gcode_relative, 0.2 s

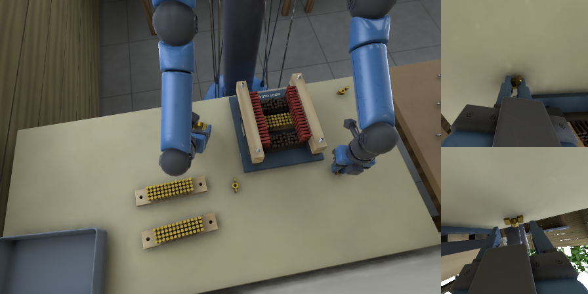R 364 -254 38, -71 29 -64, -37 -93 0, 65. L 570 162 16, 0 0 -100, -26 -97 0, 17. Base. Camera 757 -234 789, -38 5 -92, 17 99 -1

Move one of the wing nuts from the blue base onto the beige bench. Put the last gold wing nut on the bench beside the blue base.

T1 G91 G1 X-7.6 Y3.7 Z-9.2
T2 G91 G1 X0.3 Y-0.1 Z0.4 A0.0 B0.0 C0.0 S57.1
